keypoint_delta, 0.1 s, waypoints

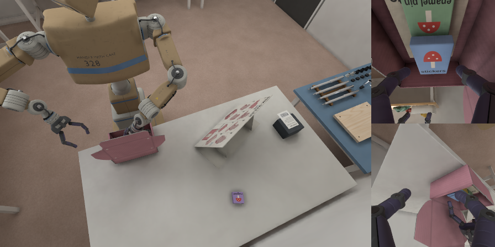R -526 882 390, 52 81 -28, 48 0 88, 72, tips 0 -45 146, 0 44 147. L -307 943 397, -53 83 -17, 30 0 -95, 75, tips 0 46 146, 0 -45 146. Base. Camera 1023, 2 88 48, 100 -2 0

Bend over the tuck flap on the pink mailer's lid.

R500500501503499503498500496t500500500i500500500 L500472499498500505501500497t500501500 B500501500
